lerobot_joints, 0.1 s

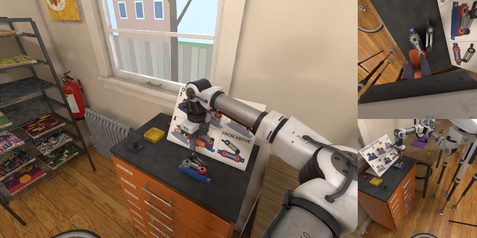R joints 68 104 -82 100 -75 95 -5, 720 -138 168, 0 0 -100, 63 -78 0, 15. Torso joints 688. Base. Head -8 33. Camera 258 -12 595, 83 -12 -55, -14 -99 0
{"j1.pos": 67.9, "j2.pos": 103.7, "j3.pos": -82.4, "j4.pos": 100.5, "j5.pos": -75.2, "j6.pos": 94.6, "j7.pos": -5.0, "grip.pos": 14, "t1.pos": 687.8, "forward.pos": 0.0, "left.pos": 0.0, "turn_left.pos": 0.0, "pan.pos": -7.9, "tilt.pos": 33.1}

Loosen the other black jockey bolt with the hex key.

{"j1.pos": 69.5, "j2.pos": 105.9, "j3.pos": -83.9, "j4.pos": 101.1, "j5.pos": -73.4, "j6.pos": 92.7, "j7.pos": 18.8, "grip.pos": 0, "t1.pos": 687.8, "forward.pos": -0.1, "left.pos": 0.0, "turn_left.pos": 0.0, "pan.pos": -7.9, "tilt.pos": 33.1}
